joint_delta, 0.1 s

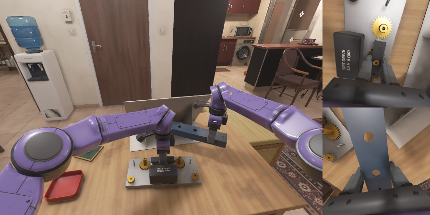R joints 115 19 50 50 96 102 -80, 643 -227 122, 0 0 -100, 93 -37 0, 62. L joints 110 3 61 64 94 92 117, 563 -3 64, 1 0 -100, 100 5 1, 25. Torso joints 574. Base. Camera 126 0 568, 86 0 -50, 0 -100 0

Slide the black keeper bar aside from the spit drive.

R501503502503501498501490 L523503505504505524489475 B500500500
